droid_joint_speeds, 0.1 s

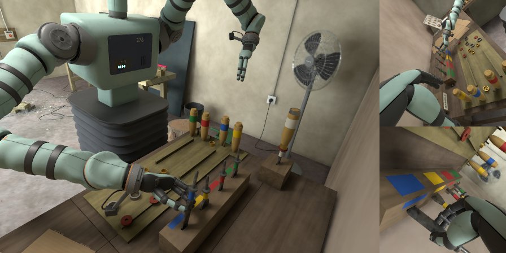R joints 34 65 -49 102 3 -1 -32, 570 -231 111, 98 4 -18, -8 98 -20, 13, tips 13 25 104, 20 52 106, 6 51 105. L joints 147 12 145 119 51 98 6, 411 267 278, 0 0 -100, -42 91 0, 81, tips 13 10 103, 20 -89 104, 5 -89 105. Torso joints 252. Base. Camera 771 -494 491, -54 69 -48, 77 64 5

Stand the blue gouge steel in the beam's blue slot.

[-0.26, -0.15, 0.31, -0.12, -0.04, 0.33, -0.04, 1.00, 0.000, 0.000, 0.000, 0.000, 0.000, 0.000, 0.000, 0.000, 0.000, 0.00, 0.00, 0.00, 0.00, 0.00, 0.00, 0.00, 0.00, 0.000, 0.000, 0.000, 0.000, 0.000, 0.000, 0.000, 0.000, 0.000, 0.000, 0.000, 0.000, 0.00]
